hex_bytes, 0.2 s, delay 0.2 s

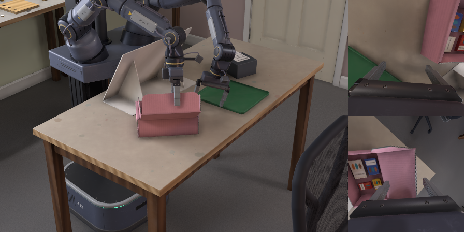R 4 894 1687, 2 97 -24, 10 -24 -97, 92. L 140 1047 1959, -27 96 -4, -96 -27 -10, 110. Base. Camera 1897, 0 50 87, 100 0 0

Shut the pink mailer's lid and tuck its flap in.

7FC7918418468028032B083E81D80F800800800000800800800
